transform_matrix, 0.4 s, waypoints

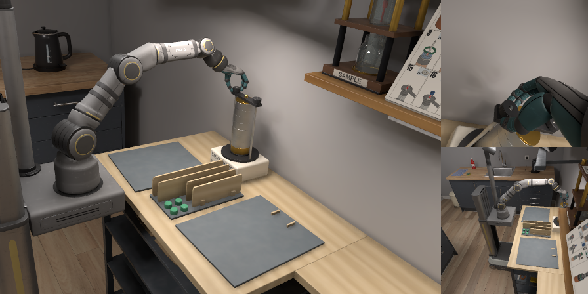R 696 54 1167, 26 3 -97, 87 -45 22, 26, tips 12 19 104, 21 58 105, 6 57 104. Base. Camera -255 -1155 1663, 54 72 -44, 82 -56 8
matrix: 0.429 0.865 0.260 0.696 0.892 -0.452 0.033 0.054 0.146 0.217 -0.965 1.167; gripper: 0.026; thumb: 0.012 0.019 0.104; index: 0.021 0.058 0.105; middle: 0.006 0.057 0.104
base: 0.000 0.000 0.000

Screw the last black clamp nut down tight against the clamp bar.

matrix: 0.709 0.648 0.277 0.696 0.670 -0.742 0.019 0.055 0.218 0.173 -0.961 1.170; gripper: 0.011; thumb: 0.015 0.033 0.101; index: 0.019 0.050 0.103; middle: 0.005 0.051 0.103
